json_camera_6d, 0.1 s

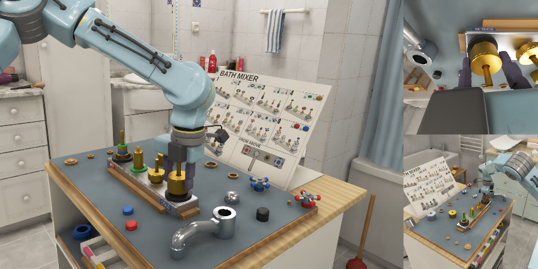R -30 99 648, -4 95 30, -80 -21 56, 46. Base. Camera 1179, 4 -95 -30
{"arm": {"position": [-0.030, 0.099, 0.648], "rotation": [-0.600, 0.220, -0.770, -0.799, -0.214, 0.562], "gripper": 0.046}, "base": [0.000, 0.000, 0.000]}

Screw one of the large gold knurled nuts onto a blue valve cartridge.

{"arm": {"position": [-0.039, 0.100, 0.641], "rotation": [-0.897, 0.099, -0.430, -0.440, -0.289, 0.850], "gripper": 0.036}, "base": [0.000, 0.000, 0.000]}
